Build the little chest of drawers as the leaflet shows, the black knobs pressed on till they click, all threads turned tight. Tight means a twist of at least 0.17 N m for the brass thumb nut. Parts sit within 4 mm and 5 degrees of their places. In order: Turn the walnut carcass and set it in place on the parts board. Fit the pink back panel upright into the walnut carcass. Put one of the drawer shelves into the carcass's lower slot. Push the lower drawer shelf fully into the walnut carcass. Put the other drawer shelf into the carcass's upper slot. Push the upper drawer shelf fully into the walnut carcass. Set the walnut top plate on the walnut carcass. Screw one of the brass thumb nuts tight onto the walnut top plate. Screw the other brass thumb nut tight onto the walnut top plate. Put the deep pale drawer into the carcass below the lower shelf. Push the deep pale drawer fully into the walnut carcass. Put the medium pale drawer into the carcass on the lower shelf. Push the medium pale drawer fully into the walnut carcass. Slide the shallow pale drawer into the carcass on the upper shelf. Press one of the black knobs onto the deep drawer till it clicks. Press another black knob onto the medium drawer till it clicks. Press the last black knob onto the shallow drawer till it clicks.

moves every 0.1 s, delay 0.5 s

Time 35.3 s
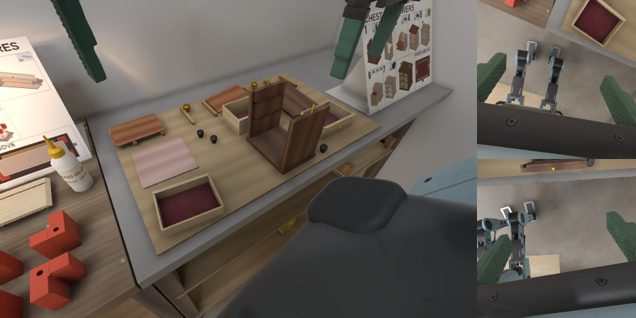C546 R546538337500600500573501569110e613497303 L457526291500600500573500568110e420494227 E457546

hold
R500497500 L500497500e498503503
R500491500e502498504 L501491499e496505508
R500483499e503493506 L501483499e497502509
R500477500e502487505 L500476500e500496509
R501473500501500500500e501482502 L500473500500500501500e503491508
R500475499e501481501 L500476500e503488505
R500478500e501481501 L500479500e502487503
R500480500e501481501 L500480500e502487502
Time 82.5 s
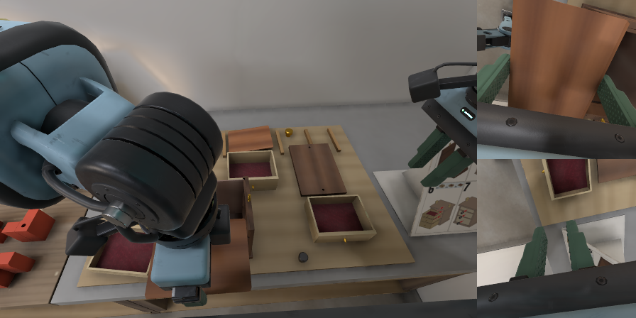C550 R570570301500600500494500600024e635525261 L487587274499600500494500600099e414525295 E497550

hold
hold
L499504501
L499511501
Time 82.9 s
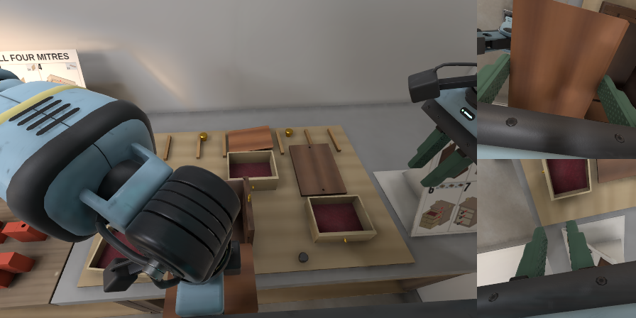C550 R570570301500600500494500600024e636525261 L489602271500600499494501600099e418532298 E497550

L499519501
L498524502
L498520504
L499512506501499500500
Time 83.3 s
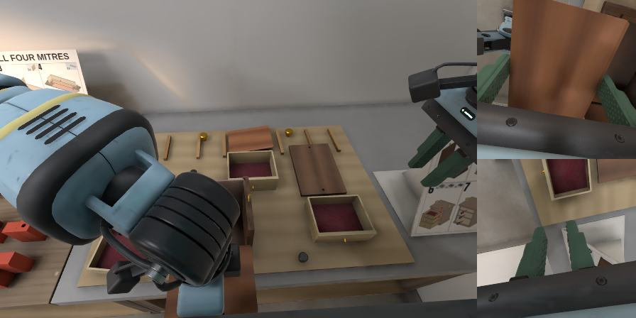C550 R570570301500600500494500600024e635525261 L489603271500600500494500600099e418533298 E497550

L500505504
hold
L500500500
hold
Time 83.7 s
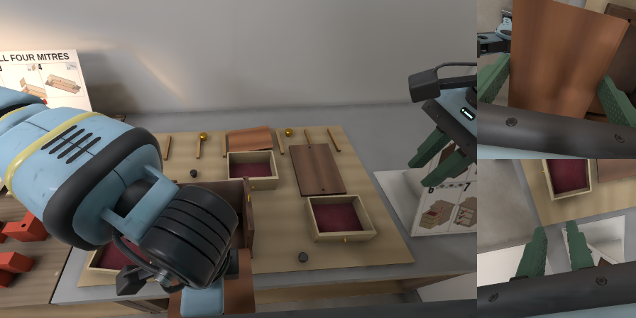C550 R570570301500600500494500600024e635525261 L488610271500600500494500600099e418538299 E497550

hold
L500500502
L500500505499501500500
L499500505
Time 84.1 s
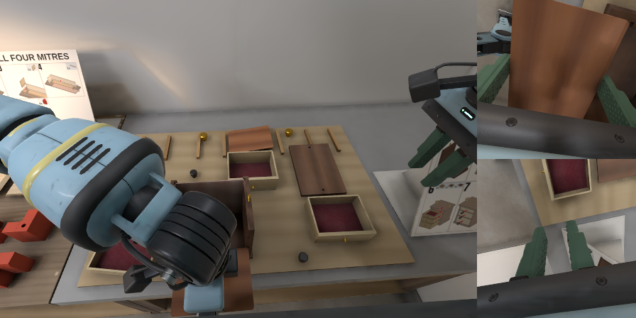C550 R570570301500600500494500600024e635525261 L488614273500600500494500600099e418540299 E497550

L499500505
hold
hold
hold
L500500506
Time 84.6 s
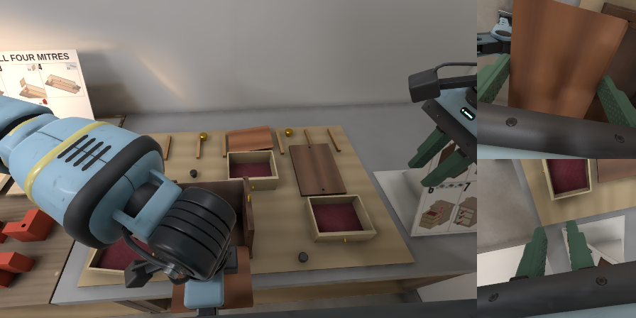C550 R570570301500600500494500600024e635525261 L488614274500600499494501600099e417540299 E497550

L499500512
L499500515
L499500515e495496499
L499500514
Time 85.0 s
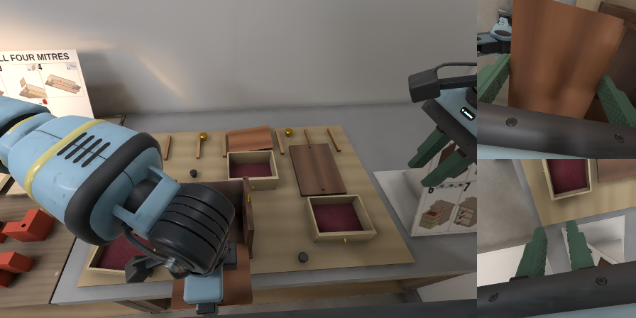C550 R570570301500600500494500600024e635525261 L488614275500600500495500600099e417540298 E497550

L499500514500500500510
L500500509500500500505
hold
hold
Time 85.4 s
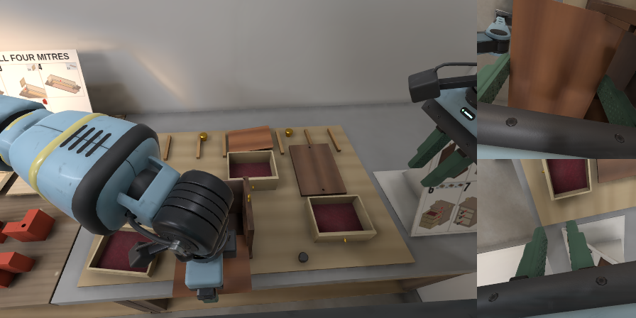C550 R570570301500600500494500600024e636525261 L488614280500600499494501600099e415540298 E497550

hold
hold
L500500500501500500500
L500499500503500500500
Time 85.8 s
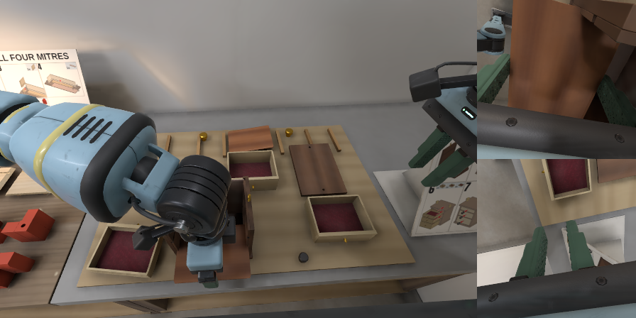C550 R570570301500600500494500600024e636525261 L488614285500600499494501600099e414539297 E497550

L500497500505500500500
L500495501508500501500
L500495503510500501500
L499496507507499501500
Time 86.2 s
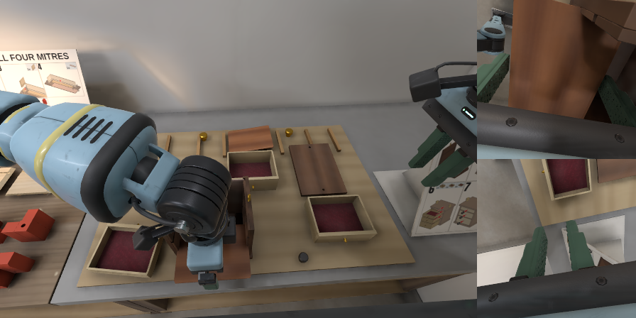C550 R570570301500600500494500600024e636525261 L488614285500600500494500600104e414539298 E497550

L498498511503499501474
L499500513
L499500512
L499500510
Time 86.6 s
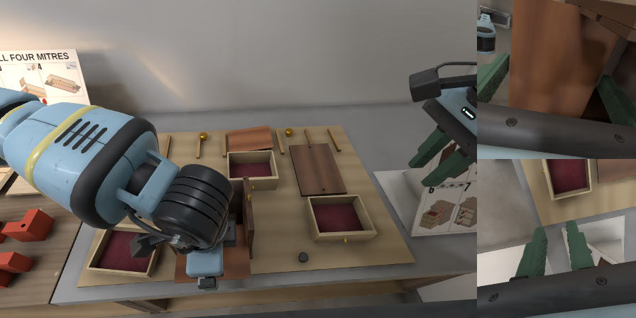C550 R570570301500600500494500600024e636525261 L488612285500600509495491599104e415537298 E497550

L499500509
L500501509
L500501509
L499500507
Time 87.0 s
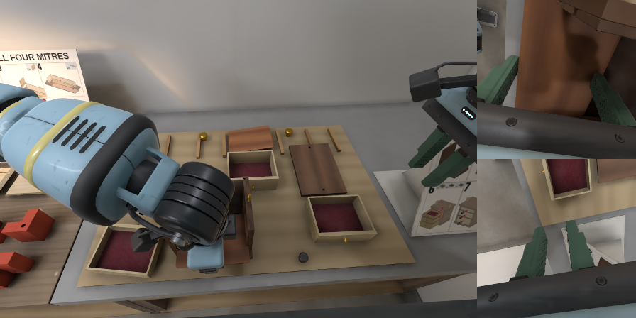C550 R570570301500600500494500600024e636525261 L487611289498599514494486599078e416536298 E497550

L499500506e498496499
L500500504
hold
hold
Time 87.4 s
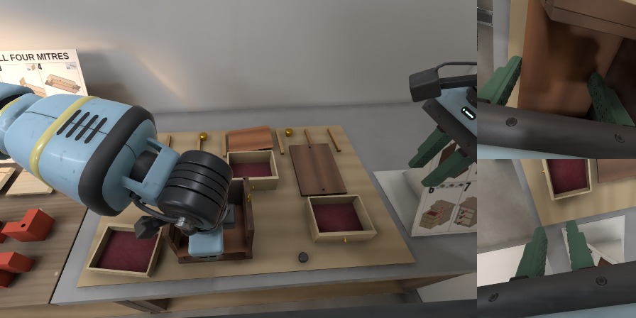C550 R570570301500600500494500600024e636525261 L487612294499599514494486599078e414536297 E497550

hold
L500494498
L500486496
L500471496
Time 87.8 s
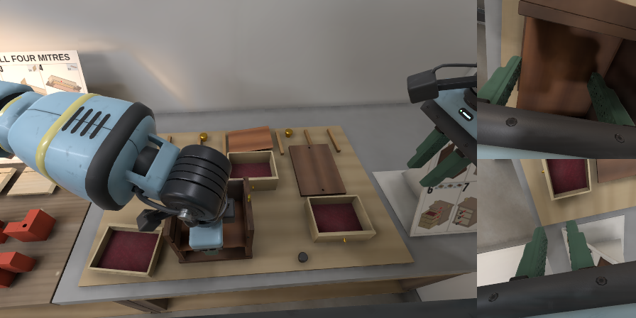C550 R570571301500600500494500600024e636525261 L487612296498599514494486599078e414536298 E497550

L500457497
L500449499
Re500501500 L500450499e494470491
L500460500499501500500e496476492
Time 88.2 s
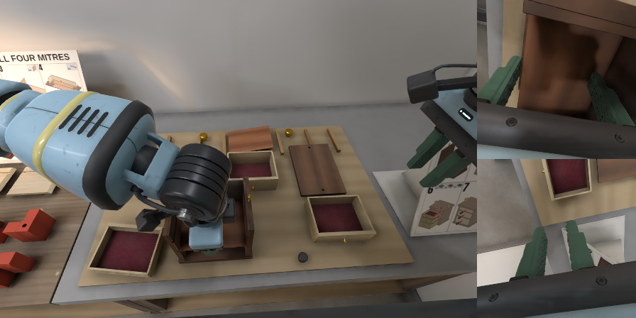C550 R570571301500600500494500600024e636525261 L487611295499599514494486599078e414536297 E497550

L500473500
L500487500
L500497500
hold
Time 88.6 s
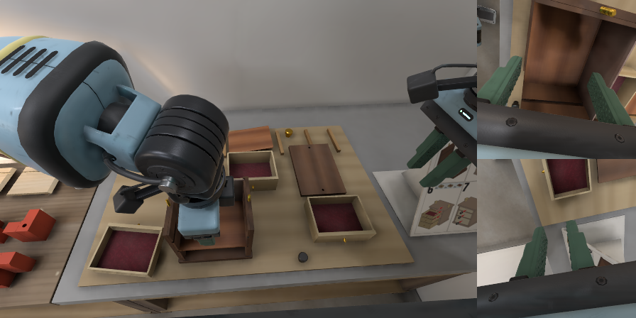C550 R570571301500600500494500600024e635525261 L487592295499599514494486599078e412526295 E497550

hold
hold
B501505500
B503513501
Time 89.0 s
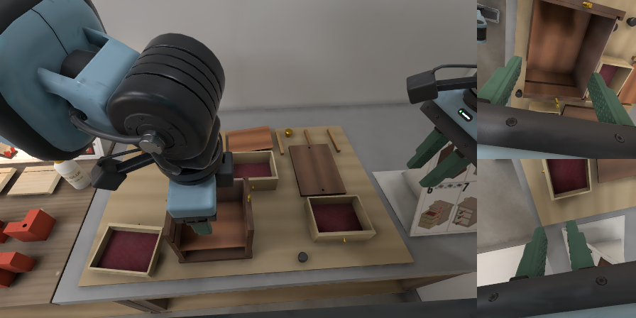C550 R570571301500600500494500600024e635525261 L487582294499599513495487599078e411519293 E497550

B504521502
B505526503
B506529503
B506528503
B504523502
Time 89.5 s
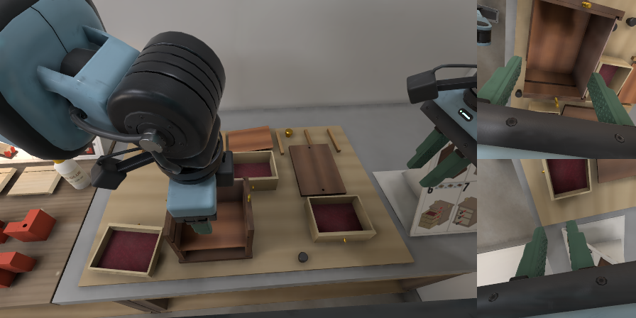C550 R570571301500600500494500600024e635525261 L487582295499599513495487599078e410519293 E497550

B503516502
hold
hold
hold
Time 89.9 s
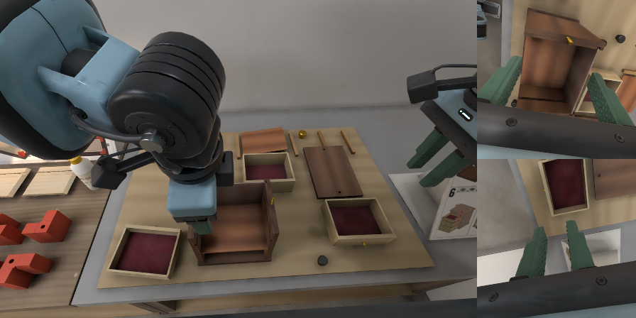C550 R570571301500600500494500600024e636525261 L487582295499599513495487599078e411519293 E497550

hold
hold
hold
hold
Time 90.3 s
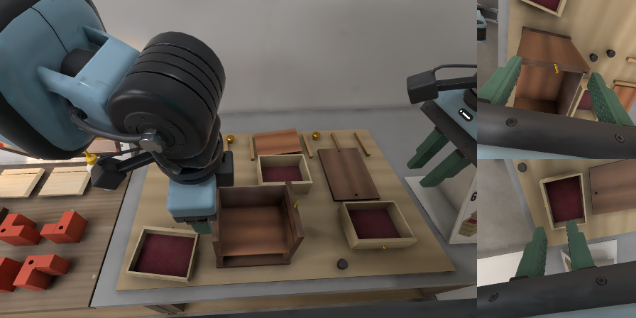C550 R570571301501600500494500600024e636525261 L487582295499599513495487599078e412519293 E497550

hold
R496504507500500500540 L499491500
R491509516500500499540 L494484500
R484515527500500498540 L476485500498500500500
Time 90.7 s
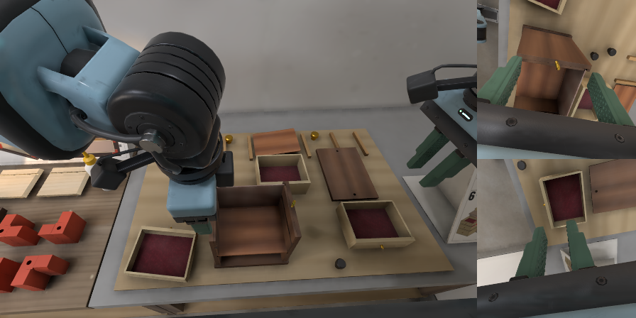C550 R570571301500600500494500600024e636525261 L487582295499599513495487599078e411519293 E497550

R479519537500500497540 L457490500496500500500
R475521542501500497540e469494538 L445492500496500500500
R474522543501500497536e468496536 L443493499496501499500
R476522542501500498500e466500534 L443494499496501500500
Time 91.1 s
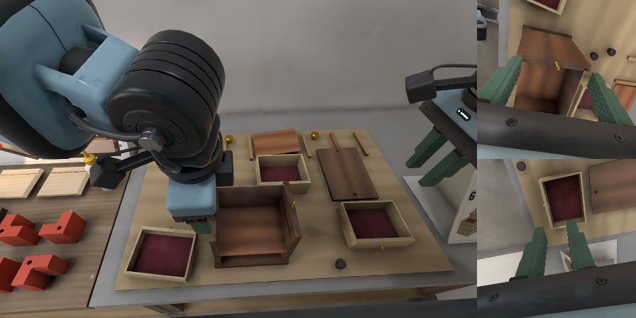C550 R569572302500600500494500600031e635525262 L487580295499599513495487599078e411518292 E497550

R477523542501500498500 L444495500495500500500e454512461
R477523542501500497500 L445494500495500500500e461510460
R475522543501500497500 L446493500496500500500
R475522543501500497500 L458496499
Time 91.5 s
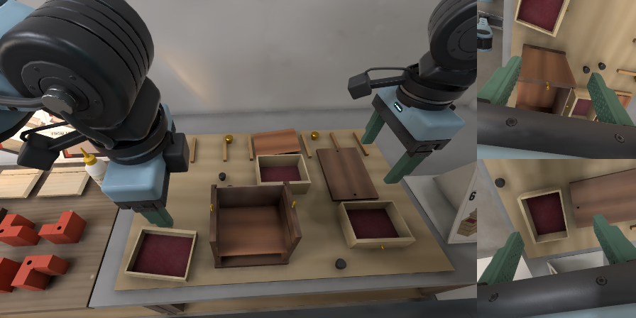C550 R561579317504600499494501600089e625522276 L471575294499600509495491599078e394519284 E497550

R476522543501500498500 L473498499498500501500
R477521542501500498500 L488498500
R477522542501500498500 L497499501
R478521540501500497500
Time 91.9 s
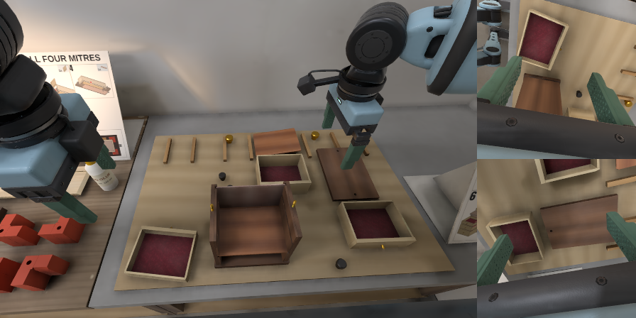C550 R550589335508600499494501600110e608524291 L446572294500600503495497600078e373524267 E497550

R480519537e447519511
R484524530502500498500
R489533521502500498500
R494536512
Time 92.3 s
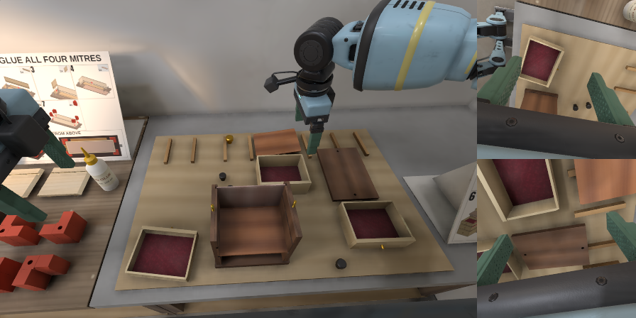C550 R540598351511599499494501600110e589531302 L433571294500600500496500600078e366528258 E497550

R498528505 L500500500
R500516502
R500506501
hold
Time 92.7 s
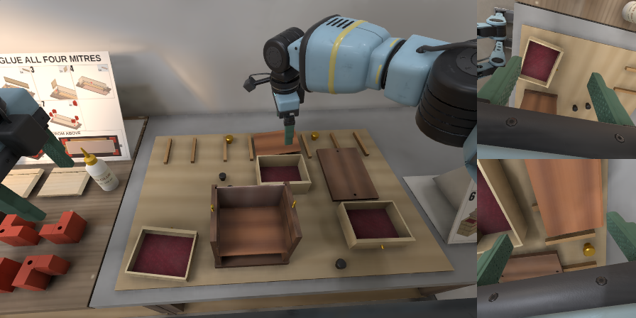C550 R530609369514599500494501600110e567541307 L433571294500600500496500600078e366528258 E497550

hold
R501500500
hold
R499502500
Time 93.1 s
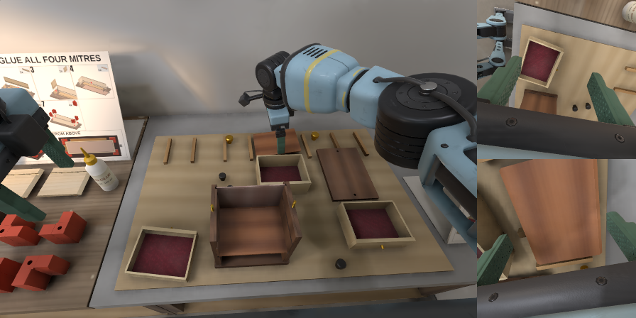C550 R528621372515599500494501600110e559550307 L433571294500600500496500600078e366528258 E497550

R497505501
R496510502
R496513502
R496513501
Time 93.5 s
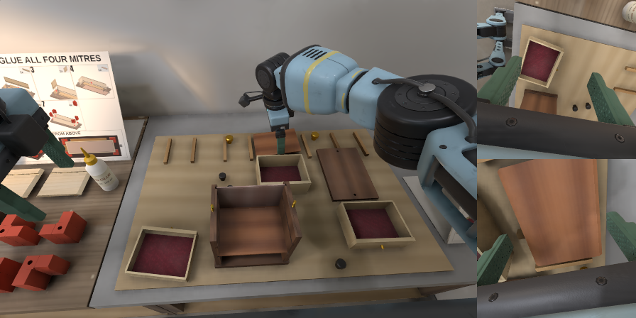C550 R528621372515599501494500600110e559550307 L433571294500600500496500600078e366528258 E497550

R498512501
R499508501
hold
hold
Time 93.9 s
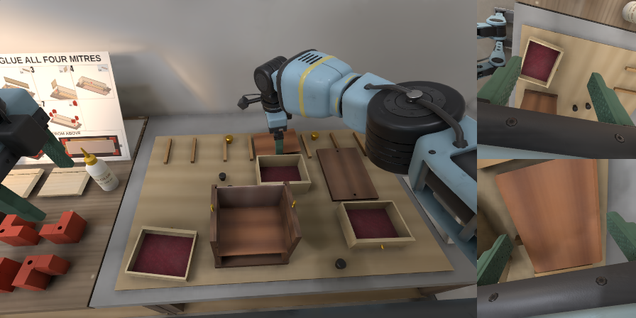C550 R527624373515599501494500600110e557552307 L433571294500600500495500600078e366528258 E497550

R500500500500500500485
hold
R500500500
hold
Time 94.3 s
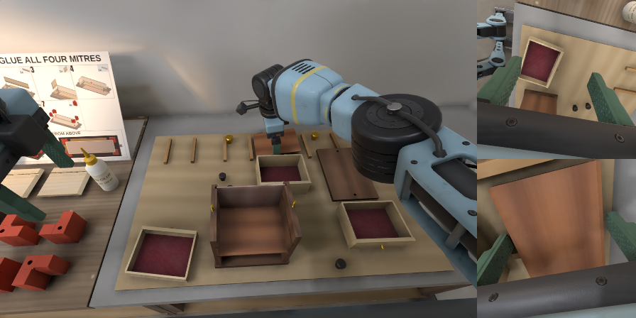C550 R526629373515599500494500600110e553556306 L433571294500600500495500600078e366528258 E497550

hold
R500500500500500500496
hold
hold
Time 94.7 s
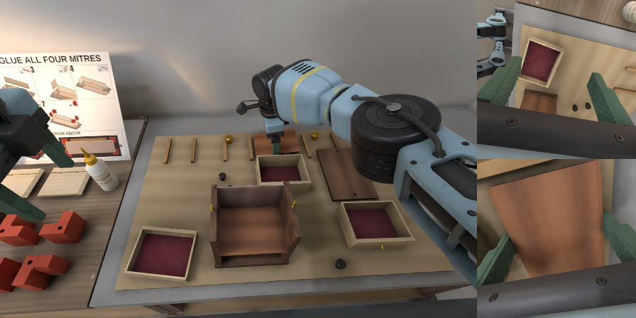C550 R526629373515599501494500600099e553556306 L433571294500600500496500600078e366528258 E497550

hold
hold
R501500500
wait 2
R501498500
R500491500
R500480501
R500464500
R499450500499501501500e511467502
R499444500
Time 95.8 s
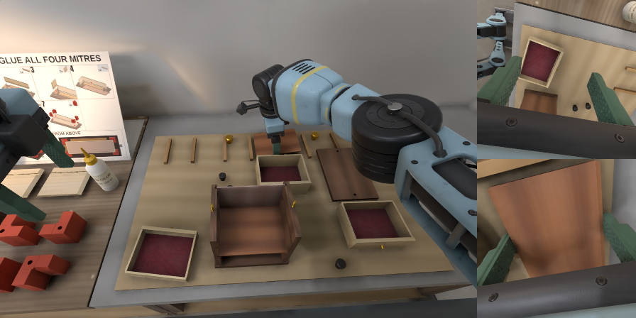C550 R526629373515599501494500600099e553556306 L433571294500600500496500600078e366528258 E497550

R499445499499500501500
R499447497
R499451493500500501500
R496459485500500502500e518471496
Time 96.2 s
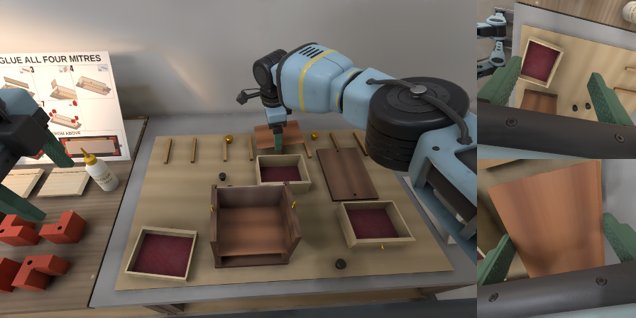C550 R527617373515599501494500600099e556551307 L433571294500600500496500600078e366528258 E497550

R495466478e521471495
R493475470499500502500
R491482463
R490488456499500502500
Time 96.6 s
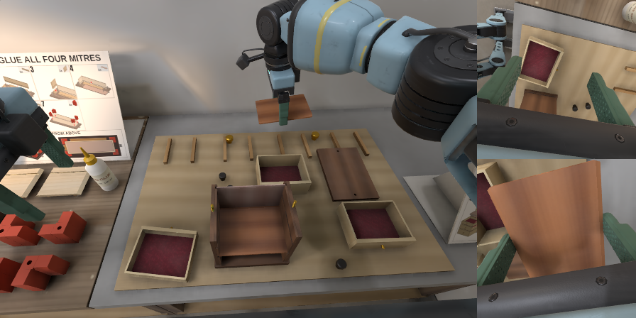C550 R526593372514599500494501600099e560537307 L433571294500600500495500600078e366528258 E497550

R489495450499500502500e527487492
R488499446499500503500e526488491
R488500445e520490492
R488501444499500502500e516492493
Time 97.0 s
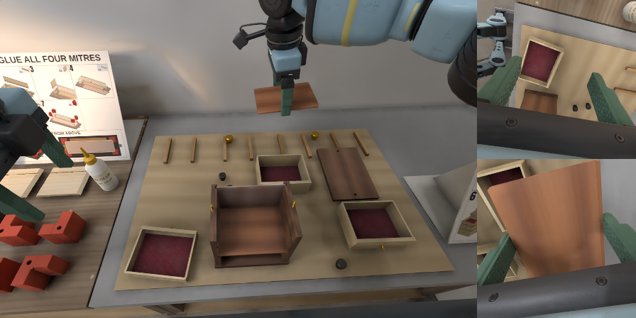C550 R524579361511599500494500600099e569525305 L433571294500600500496500600078e366528258 E497550

R487500444499500503500e511492494
R487499444e507490494
R487500444499500502500e504493496
R486500444499500503500e500491496
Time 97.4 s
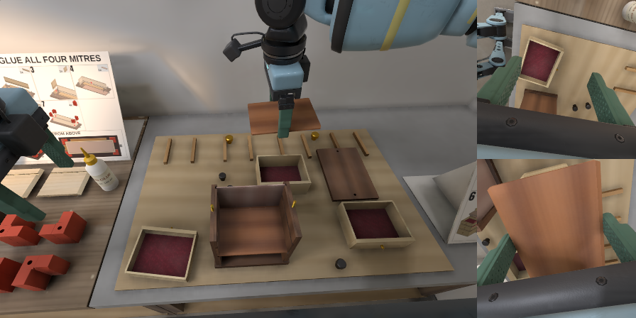C550 R520577339508600500494500600099e581519301 L433571294500600500495500600078e366528258 E497550

R486500444
R487500444499500502500
R487500444498500503500e488489498
R487500444
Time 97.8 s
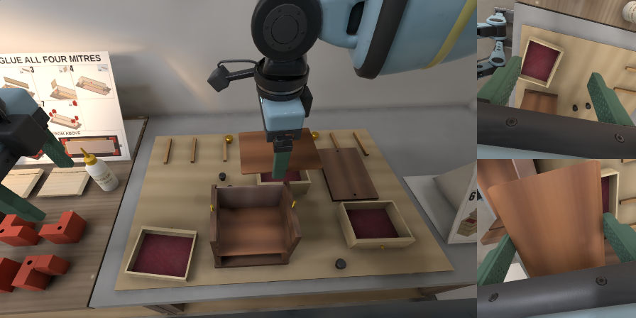C550 R515577315506600501494500600099e587514298 L433571294500600500495500600078e366528258 E497550

R487502446499500502500
R489513457499500502500
R492525471499500502500e480503505
R496528485e485507506
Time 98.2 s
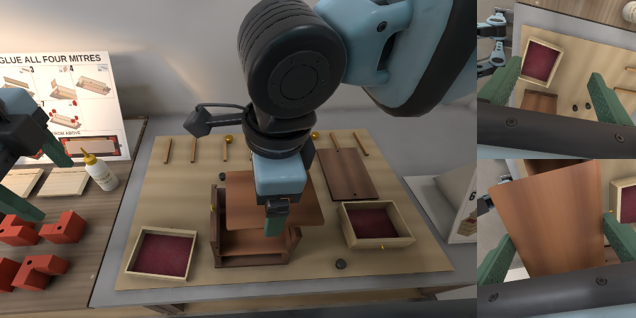C550 R510577291503600500494500600099e585510297 L433571294500600500495500600078e366528258 E497550

R499523495
R500513500
R500505500
R499500500500500501500
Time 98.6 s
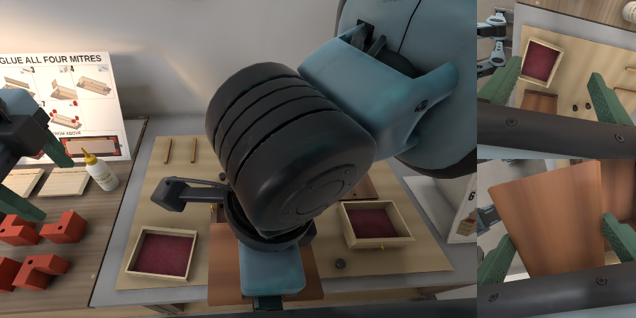C550 R506581271501600500494500600099e577506297 L433571294500600500496500600078e366528258 E497550

hold
R500500500
R501504500
R502508501
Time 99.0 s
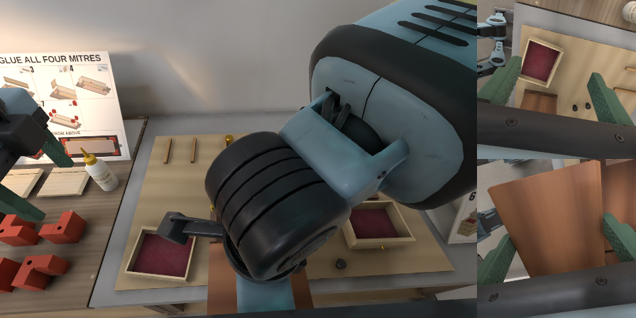C550 R505589268500600499494501600099e572509299 L433571294500600500496500600078e366528258 E497550

R502514502500500499500
R502519502501499499500
R502522502501499499500
R503520502
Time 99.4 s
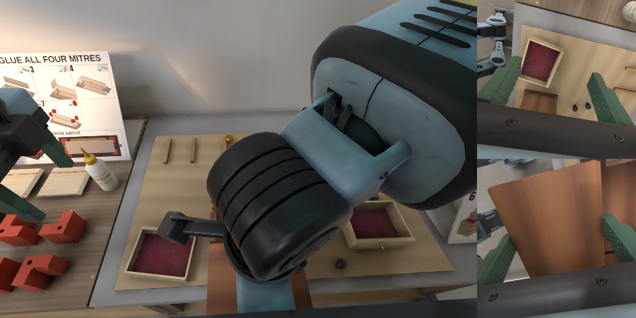C550 R505589268499600499494501600099e572509299 L433571294500600500496500600078e366528258 E497550

R502513503e498505502
R501506505
hold
hold
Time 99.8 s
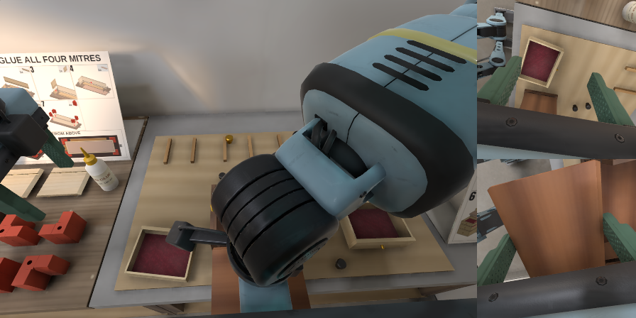C550 R506596269500600500494500600099e571513301 L433571294500600500496500600078e366528258 E497550

R500500500
hold
hold
R500500502
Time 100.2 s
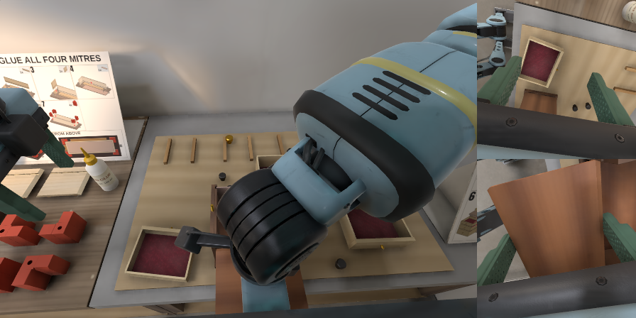C550 R506602270500600500494500600099e570516302 L433571294500600500496500600078e366528258 E497550

R499500505
R499500506
R500501505
R500501503
R500500500
hold
R500500499
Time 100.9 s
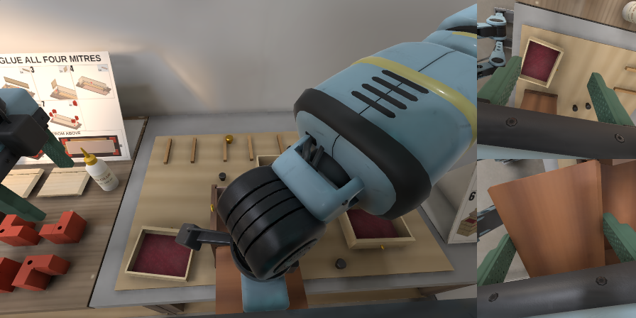C550 R506602272500600500494500600099e571516302 L433571294500600500496500600078e366528258 E497550

hold
hold
hold
R500500497
R500500495
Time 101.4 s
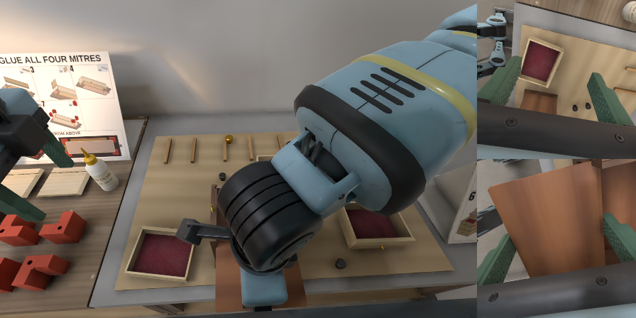C550 R506602273500600500494500600099e571516302 L433571294500600500496500600078e366528258 E497550

R500500494
R500500495
R500499497
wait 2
R500500500
